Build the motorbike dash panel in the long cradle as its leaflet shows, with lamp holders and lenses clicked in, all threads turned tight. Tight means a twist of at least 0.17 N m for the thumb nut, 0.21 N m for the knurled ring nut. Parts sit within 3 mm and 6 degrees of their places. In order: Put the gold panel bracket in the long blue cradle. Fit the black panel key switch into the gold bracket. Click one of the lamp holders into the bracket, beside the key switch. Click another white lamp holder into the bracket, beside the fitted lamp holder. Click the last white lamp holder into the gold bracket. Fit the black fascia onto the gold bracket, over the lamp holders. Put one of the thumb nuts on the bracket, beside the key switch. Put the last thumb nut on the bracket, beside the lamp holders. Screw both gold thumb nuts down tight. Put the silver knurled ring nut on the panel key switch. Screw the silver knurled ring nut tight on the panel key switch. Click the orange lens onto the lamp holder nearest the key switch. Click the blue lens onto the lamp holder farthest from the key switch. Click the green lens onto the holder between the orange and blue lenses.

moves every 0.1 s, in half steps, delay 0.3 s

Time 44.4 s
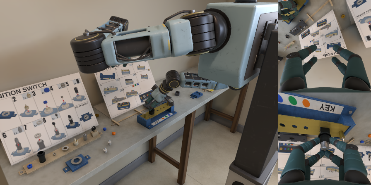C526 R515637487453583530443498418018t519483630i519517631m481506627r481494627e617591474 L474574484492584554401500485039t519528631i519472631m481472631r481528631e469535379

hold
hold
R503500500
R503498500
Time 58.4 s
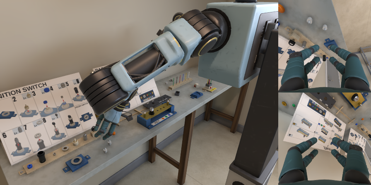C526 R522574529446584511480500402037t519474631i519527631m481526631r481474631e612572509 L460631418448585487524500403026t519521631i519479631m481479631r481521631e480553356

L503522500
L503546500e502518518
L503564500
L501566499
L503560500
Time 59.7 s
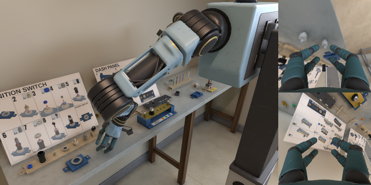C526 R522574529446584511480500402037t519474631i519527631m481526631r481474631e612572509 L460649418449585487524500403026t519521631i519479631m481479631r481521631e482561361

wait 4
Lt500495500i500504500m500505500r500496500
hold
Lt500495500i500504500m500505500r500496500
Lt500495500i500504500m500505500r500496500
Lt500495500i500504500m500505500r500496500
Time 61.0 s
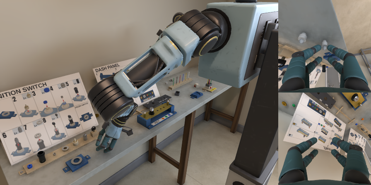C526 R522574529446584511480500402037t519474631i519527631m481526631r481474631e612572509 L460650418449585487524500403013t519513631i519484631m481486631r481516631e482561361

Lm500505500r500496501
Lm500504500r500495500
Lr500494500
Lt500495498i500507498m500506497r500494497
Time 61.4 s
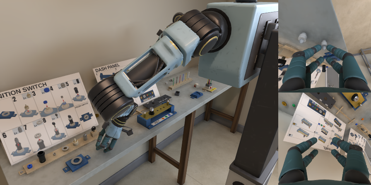C526 R522574529446584511480500402037t519474631i519527631m481526631r481474631e612572509 L460650418449585487524500403012t519512631i519484631m481492631r481511631e482561361

Lt500493498i500509497m500508496r500492496
Li500509497m500509496r500492496
Lm500508496
Lt500496498i500507498m500509496r500491496
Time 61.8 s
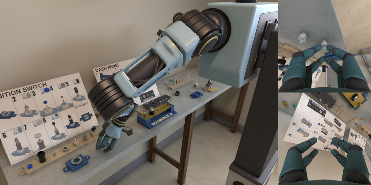C526 R522574529446584511480500402037t519474631i519527631m481526631r481474631e612572509 L460650418449585487524500403011t519512631i519485631m481494632r481507632e482561361

Lt500495498i500509497m500510495r500490495
Lt500494498i500510497m500512495r500489495
Lt500494498i500511496m500513494r500487494
L503492500t500493497i500512495m500514493r500486493
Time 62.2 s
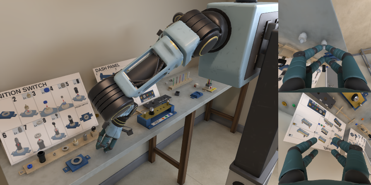C526 R522574529446584511480500402037t519474631i519527631m481526631r481474631e612572509 L460650418449585487524500403005t518509630i519487630m481495631r481507631e482561361

L501476499499502499500t500491496i500514494m500515492r500485492
L500460500499504499500i500515494m500516491r500484492
L500450500499504499500t500495498i500509497m500511495r500489495
L503440500498512496500t500496498i500507497m500509496r500491496
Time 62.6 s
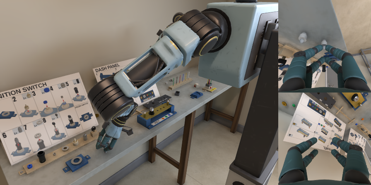C526 R522574529446584511480500402037t519474631i519527631m481526631r481474631e612572509 L460649418449585487524500403004t518508630i519488630m481496631r481507631e482561361

L503430500495522490500
L504422501494534486500t500494498i500509496m500511495r500489495
L503418503492540482500t500493497i500511495m500513493r500487494
L518416519492552479500t500492497i500513495m500515493r500485493
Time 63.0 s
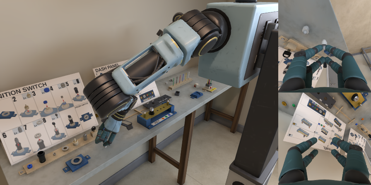C526 R522574529446584511480500402037t519474631i519527631m481526631r481474631e612572509 L460642418449585488521499402004t518509630i519488630m481496631r481507631e481557359

L542412549490570475500t500490496i500514494m500517491r500484492
L572426581492584474500t500489495i500516493m500518490r500482490
L595452607493588475500i500517492m500519489r500481490
L605476622496586478500e484532569
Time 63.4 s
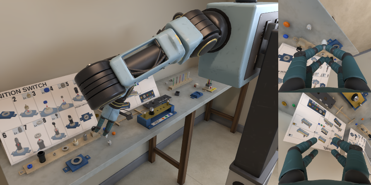C526 R522574529446584511480500402037t519474631i519527631m481526631r481474631e612572509 L461627420457590497494494400004t518509630i519489630m481496631r481507631e479547352

L610492626500582482500e486540584
L610496626505580483500
L611500625508580485500
L611500627511580488500
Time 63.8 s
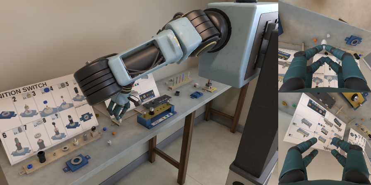C526 R522574529446584511480500402037t519474631i519527631m481526631r481474631e612572509 L477619438473596511445494417003t518508630i519489630m481496631r481507631e476547358

L613500626515580492500
L611500627518580495500
L611498625520578496500
L611502625524580497500
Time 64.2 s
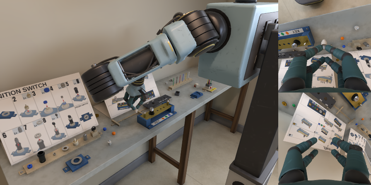C526 R522574529446584511480500402037t519474631i519527631m481526631r481474631e612572509 L496619460489597524413502451003t518508630i519489630m481496631r481507631e476554374

L610506623530586500500
L596530608534586504500
L574562585536578505500
L545582551530560506500
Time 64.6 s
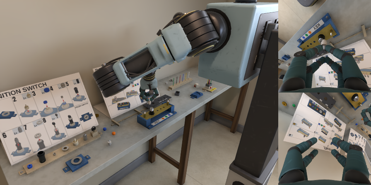C526 R522574529446584511480500402037t519474631i519527631m481526631r481474631e612572509 L515619482506593536400507497003t518508630i519489630m481496631r481507631e479559391

L522582523520536502500
L507562507511516502500
L501540499
L500518497
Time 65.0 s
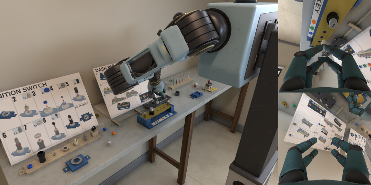C526 R522574529446584511480500402037t519474631i519527631m481526631r481474631e612572509 L527629497521586546408501540003t518508630i519489630m481496631r481507631e485563402

Lt500493497i499511495m500513493r500486493
Lt500496499i499506498m500508496r500491496
Li499506498
Li499506498m500509496
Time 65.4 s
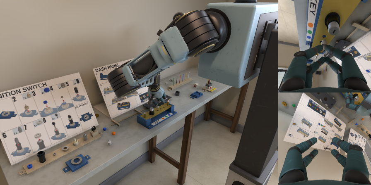C526 R522574529446584511480500402037t519474631i519527631m481526631r481474631e612572509 L528635497523585548410500544003t518508630i519489630m481496631r481507631e488566403

Lt500495498i499507498
hold
L500500497
L500508497
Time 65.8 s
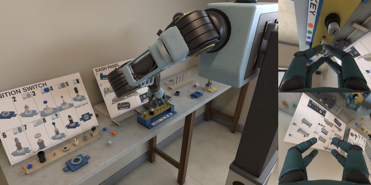C526 R522574529446584511480500402037t519474631i519527631m481526631r481474631e612572509 L527636497523585548410500544005t518509631i519488630m481495631r481507631e488566403

L500516497500502500500
L503516497
L501510499
hold
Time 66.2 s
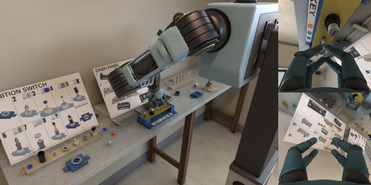C526 R522574529446584511480500402037t519474631i519527631m481526631r481474631e612572509 L527636497523585548410500544005t518509631i519488631m481495631r481507631e488566403

hold
hold
hold
hold
hold
